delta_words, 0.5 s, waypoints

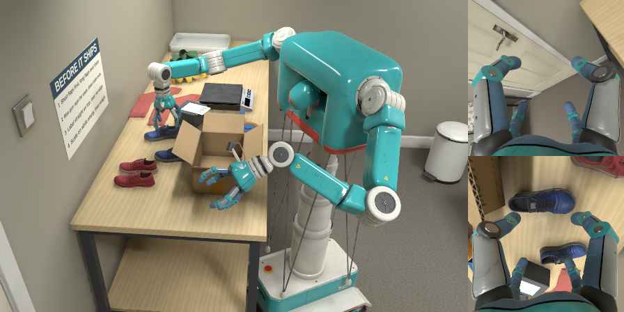R -250 848 1497, 9 100 0, -72 6 69, 92, tips 0 -53 124, 53 0 123, 0 53 123, -53 0 123. L -50 731 910, -86 48 -19, -16 9 98, 92, tips 0 53 123, 52 0 123, 0 -53 123, -53 0 123. Base. Camera 997, 1 56 83, 100 -1 0

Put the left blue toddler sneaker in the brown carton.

R right 13 down 99 near 32 ccw 1 tipright 1 open 1t500500500i500500500m500501500r500500500 L up 1 open 1t500500500i500500500m500500500r500500500 B500500500
